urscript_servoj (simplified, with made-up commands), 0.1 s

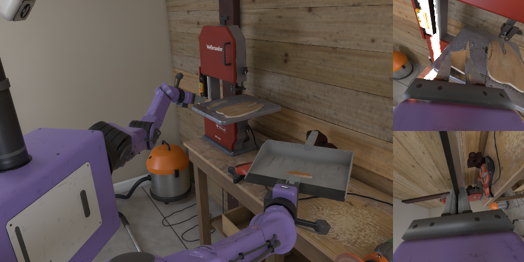R joints 86 -23 66 47 75 -25 129, 506 381 271, 17 99 -2, -1 -1 -100, 8. L joints -26 64 -69 37 36 56 -62, 56 1022 293, 42 83 -36, 89 -45 0, 34. Torso joints 790. Camera 518 -371 714, -31 88 -37, 95 30 -7
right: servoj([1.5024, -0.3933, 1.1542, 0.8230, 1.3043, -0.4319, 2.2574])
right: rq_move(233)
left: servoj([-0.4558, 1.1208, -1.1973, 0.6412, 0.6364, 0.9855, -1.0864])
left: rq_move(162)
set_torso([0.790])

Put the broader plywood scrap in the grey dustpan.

right: servoj([1.4970, -0.3871, 1.1646, 0.8301, 1.3085, -0.4349, 2.2412])
right: rq_move(252)
left: servoj([-0.4696, 1.0571, -1.2235, 0.7579, 0.6329, 1.0250, -1.0364])
left: rq_move(169)
